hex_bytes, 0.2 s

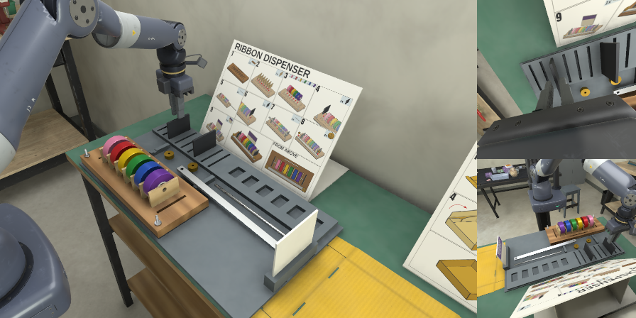R -170 541 914, 1 100 -1, 69 -1 -72, 16. Base. Camera 637, 1 61 79, 100 -1 0

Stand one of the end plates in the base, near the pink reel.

7F67FF802800800800DAF800800800
